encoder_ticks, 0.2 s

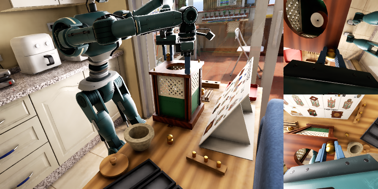R joints 95 13 -91 58 -86 93 -154, 582 -87 282, -1 0 -100, 31 -95 0, 26. L joints 119 24 -117 104 -67 71 158, 425 74 281, 0 0 -100, -100 4 0, 25. Torso joints 441. Base. Camera 826 -792 536, -52 74 -43, 85 52 -12
3128,2200,1010,2703,1072,3105,297,26,3397,2317,715,3232,1284,2852,3843,25,441,0,0,2048

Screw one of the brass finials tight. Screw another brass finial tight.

3136,2200,993,2703,1089,3095,557,0,3382,2324,732,3233,1270,2865,3582,0,441,0,0,2048
